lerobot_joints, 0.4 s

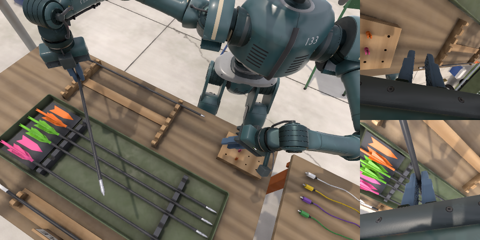R joints 56 104 -47 90 -81 100 -43, 292 -605 1018, 0 1 -100, -53 85 1, 7. L joints 71 17 -73 101 -90 74 -109, 374 -95 927, -17 -54 -83, -9 -83 55, 20. Torso joints 348. Base. Camera 664 -260 1517, -50 -1 -87, -17 98 9
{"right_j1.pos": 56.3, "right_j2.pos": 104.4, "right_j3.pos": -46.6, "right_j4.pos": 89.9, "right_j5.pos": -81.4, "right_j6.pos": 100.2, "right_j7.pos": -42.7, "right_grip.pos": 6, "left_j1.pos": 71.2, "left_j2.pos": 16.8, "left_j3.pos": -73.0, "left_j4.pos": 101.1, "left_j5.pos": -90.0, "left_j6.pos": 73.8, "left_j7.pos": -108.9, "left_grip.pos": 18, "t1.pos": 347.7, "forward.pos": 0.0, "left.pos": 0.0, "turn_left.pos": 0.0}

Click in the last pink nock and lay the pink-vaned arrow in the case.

{"right_j1.pos": 56.9, "right_j2.pos": 104.0, "right_j3.pos": -46.9, "right_j4.pos": 89.9, "right_j5.pos": -81.9, "right_j6.pos": 100.9, "right_j7.pos": -9.4, "right_grip.pos": 0, "left_j1.pos": 80.2, "left_j2.pos": 13.5, "left_j3.pos": -86.6, "left_j4.pos": 107.0, "left_j5.pos": -98.2, "left_j6.pos": 90.4, "left_j7.pos": -103.5, "left_grip.pos": 18, "t1.pos": 348.3, "forward.pos": 0.2, "left.pos": 0.1, "turn_left.pos": 0.0}
